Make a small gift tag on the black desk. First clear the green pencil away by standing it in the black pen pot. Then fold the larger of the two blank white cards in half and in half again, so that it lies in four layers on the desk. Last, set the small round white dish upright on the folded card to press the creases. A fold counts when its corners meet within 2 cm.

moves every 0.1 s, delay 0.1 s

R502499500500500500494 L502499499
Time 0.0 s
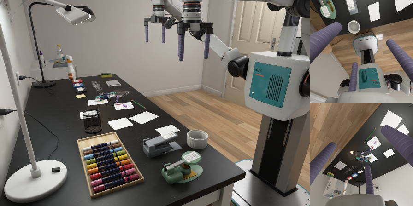C521 R507524563500600500544500410116e579506612 L535531452500600500456500590116e633480443

R499506499500501500500
R494517498500503500483
R489531497500504500500 L501500500
R485542496500505500488
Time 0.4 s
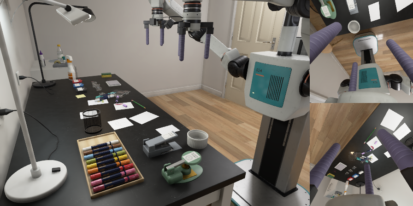C521 R504532563500600500540500409099e576512614 L536531452500600500456500590116e633480443

R483547495500507500500
R483549495500507501489
R483549495500507501500
R483549495499507500489
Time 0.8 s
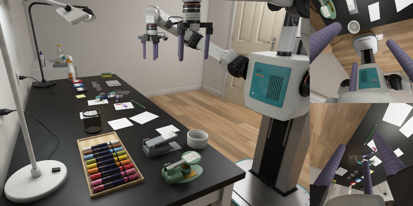C521 R496554561500600501531501405076e569525616 L535531452500600500456500590116e633480443

R482549495499507500500
R482549495500507501489
R482550495500507501500
R483549495500507501491
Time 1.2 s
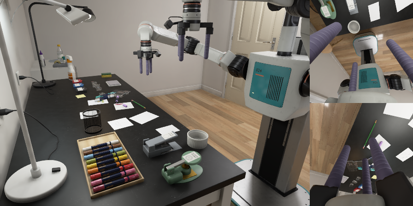C521 R487577559501600501520500402053e564534615 L535531452500600500456500590116e633480443

R486540496500505501500
R491526498499503501500
R495516498499502501500
R496513498e495512498
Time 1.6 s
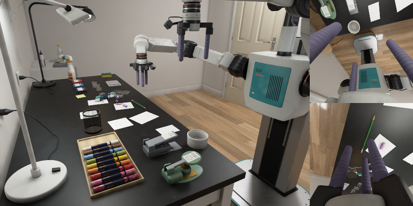C521 R482591558500600500514500401044e562538614 L535531452500600500456500590116e633480443

R496514498500501501500e492520497
R496516499500502500500e493522497
R496516499500502500492e493521496
R495517498e494520496
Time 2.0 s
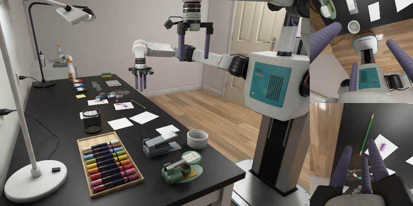C521 R480598557500600500512500401043e559547613 L535531452500600500456500590116e633480443

R495519498500501501500e494521496
R495520498e495521496
R495520499500501500500e494520494 Le496503500
R494521498500501500500e494521493 Le496502499
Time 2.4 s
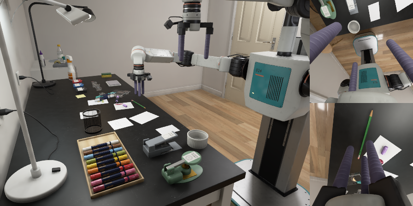C521 R477607556500600500510500401036e557556612 L536531452500600500456500590116e633480443

R494522498500501500500e495522492
R496516498e496515494
R500506499500501501500e497505497
Re499501499
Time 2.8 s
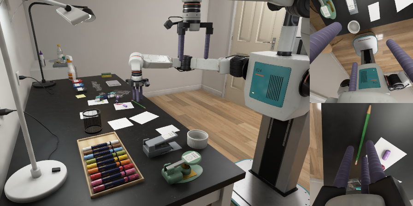C521 R475615556500600500509500400036e556562610 L535531452500600500456500590116e633480443

hold
hold
hold
hold
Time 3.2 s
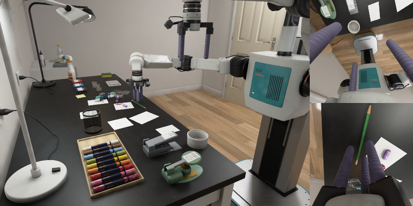C521 R475614556500600500508500400036e556562611 L536531452500600500456500590116e633480443

R501498499
R502497499
hold
hold
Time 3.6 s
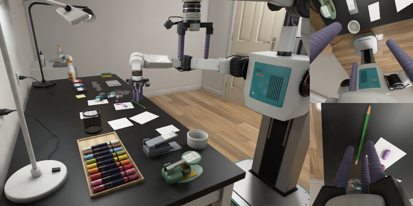C521 R475614556500600500509500400036e557562611 L536531452500600500456500590116e633480443

R500507500500500500496e497507496
R500516499500499500500e498514496
R500519499e499518496
R501515499e499513497
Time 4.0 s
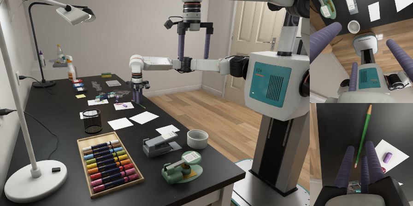C521 R475620556500600500509500400032e556566610 L535531452500600500456500590116e633479443

R501508500e498507497
Re498505497
hold
hold
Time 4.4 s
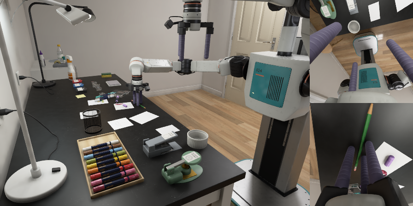C521 R475621556500600500509500400032e556568610 L536531452500600500456500590116e633480443

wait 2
R501502499500500500490
R501501499500500500490
R501501499500500500490
R501501499500500500490
R501501499500500500494
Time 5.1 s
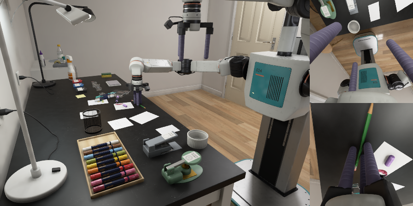C521 R475621556500600500509500400022e556568610 L536531452500600500456500590116e633480443

L501499499
hold
hold
R501501499500500500496
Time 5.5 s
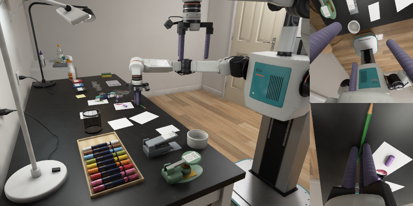C521 R475621556500600500509500400016e556568610 L536531452500600500456500590116e633480443

hold
hold
hold
R503501500500497500500
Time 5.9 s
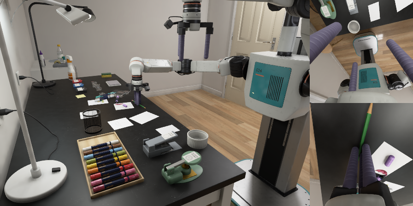C521 R475621556500600500509500400013e556568610 L536531452500600500456500590116e633480443

R505501503500493500500
R508501507500488500500
R511501510500484500500
R512501511500481500500 L502499500
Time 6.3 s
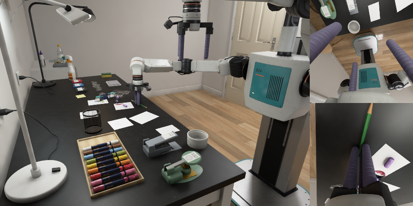C521 R477621557500600500523500403013e559567613 L535531452500600500456500590116e633480443

R512501512501481500500
R512501512501481499500
R511501511500481499500
R511501510500481500500
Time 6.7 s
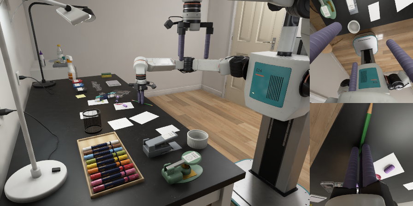C521 R481621562500600500550500413013e563565618 L536531452500600500456500590116e633480443

R512501511500481500500
R512501511500481500500
R512501511500481500500
R510501510501481499500
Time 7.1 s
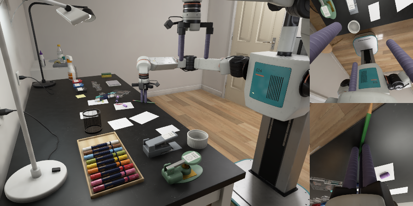C521 R486621567499600500573500431013e568563623 L536531452500600500456500590116e633480443

R507501506501481499500
R505501504500481500500
R504501503500481500500
R504501503500480500500
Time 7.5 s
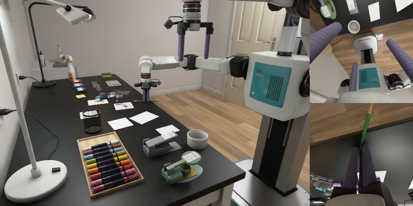C521 R488621570500600500589500455013e570562625 L535531452500600500456500590116e633480443

R504501504500480500500
R504501504500481500500
R505501504501481500500
R505501503501481500500
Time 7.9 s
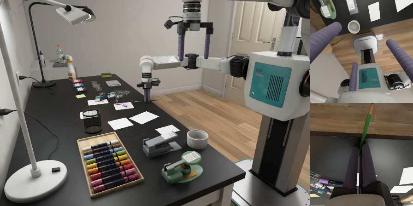C521 R489621571500600500599500483013e571561626 L536531452500600500456500590116e633480443

R504501503500481500500
R504501504500481500500
R505501505500481500500
R505501504500481500500
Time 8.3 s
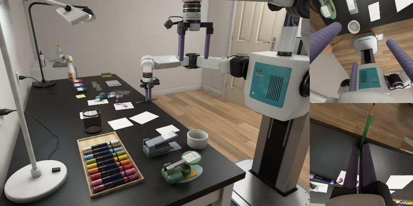C521 R491621572500600500599501512013e573560628 L536531452500600500456500590116e633480443

R504502504501481500500
R503502503501482500500
R503502503500485499500
R503502503500490499513
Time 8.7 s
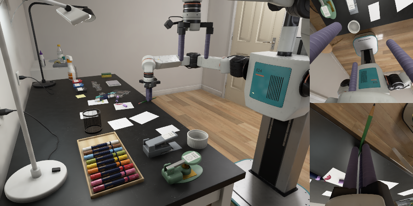C521 R492621573500600500592500539013e574560628 L536531452500600500456500590116e633480443

hold
hold
hold
hold
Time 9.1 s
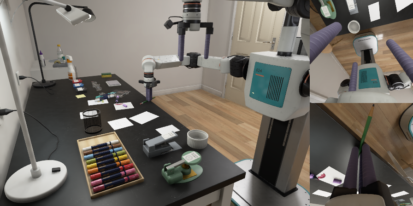C521 R493621574500600500590500544013e574560629 L536531452500600500456500590116e633480443

hold
hold
hold
R501500497 L501500499
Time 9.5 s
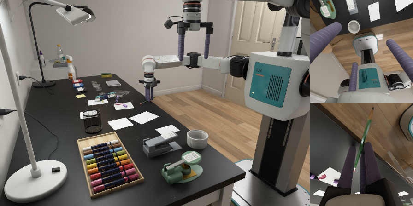C521 R493621575500600500590500544026e575560629 L536531452500600500456500590116e633480443

R501499497
R503498501
R508498509
R513498517
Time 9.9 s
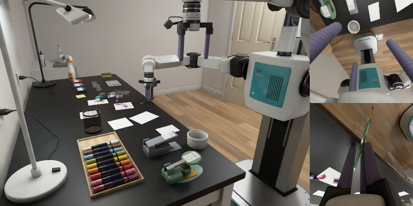C521 R493621575500600500590499544026e576559630 L535531452500600500456500590116e633480443

R516499520 L503498500
R512503517
R506509508
R502510502
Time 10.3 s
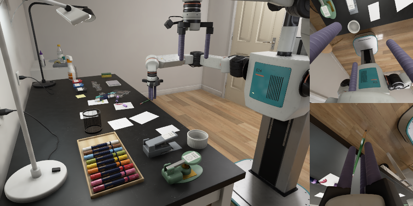C521 R498622583500600500590500544026e583558634 L536531452500600500456500590116e633480443

hold
hold
R501498499500500501482
hold
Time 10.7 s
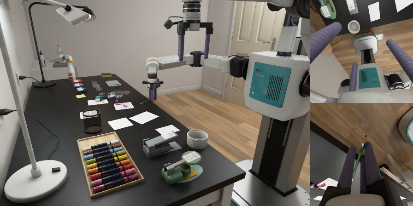C521 R499625583500600500590500544026e583558634 L536531452500600500456500590116e633480443

hold
R501499500
hold
hold
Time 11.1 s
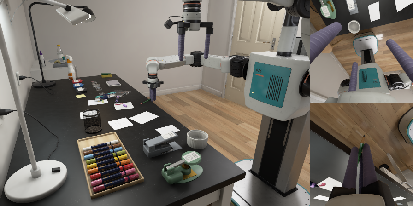C521 R498625583500600500590500544014e583558634 L536531452500600500456500590116e633480443

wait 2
R501487500502497501500
R500474500504494502500
R497461497506491504500
R494455494508488505500
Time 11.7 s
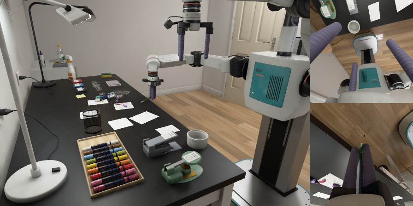C521 R498617583497600504587501549014e582558634 L536531452500600500456500590116e633480443

R489460488510486506500
R485469482510486506500 L501500500
R481476477510486506500e473505481 Le496502501
R477479474510486507500
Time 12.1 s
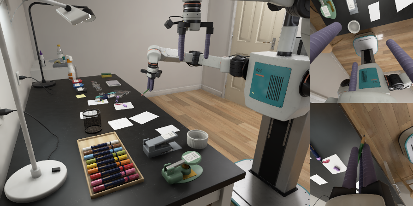C521 R492602577486598516575500566014e574558628 L535531452500600500456500590116e633480443

R476481472510485507500
R476479471510485507500
R477479471510486507500
R477479471510486507500
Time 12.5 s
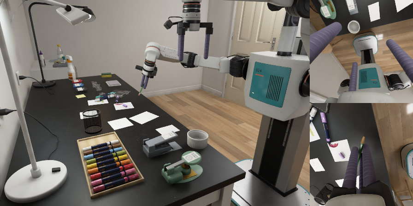C521 R481593565473593525558495581014e562557618 L535531452500600500456500590116e633480443

R476479471510485507500
R476480471509485507500
R477480470509486506500
R476480470510486507500
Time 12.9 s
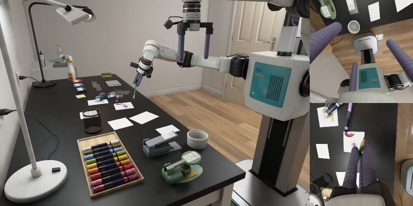C521 R470585552458585531540487591014e554554607 L535531452500600500456500590116e633480443

R476481470510485507500e485498476
R476482469509485507500e486499476
R476482469509486507500e487499476
R476482469509486507500
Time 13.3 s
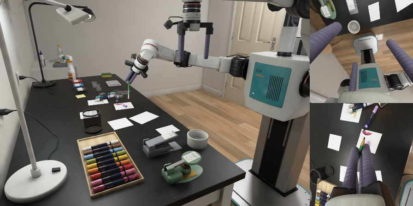C521 R459577539443576532521476595014e548552596 L535531452500600500456500590116e633480443

R476484468509485507500
R476485467509485507500
R476485467509485507500
R475486467509485507500
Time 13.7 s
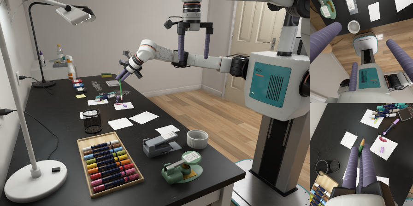C521 R448571525430566528503464593014e544551586 L535531452500600500456500590116e633480443

R475487467509485507500
R475488466509485507500e492507476
R475489465509485507500
R476490465509485507500
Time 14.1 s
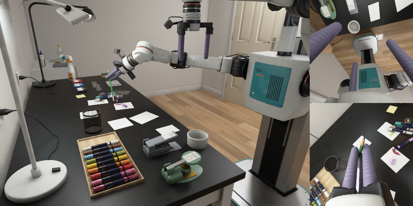C521 R436565510419555520487450586014e540552576 L535531452500600500456500590116e633479443

R476490466509485507500
R476489466509485507500
R476489465509485507500
R476490465509485507500e497507474
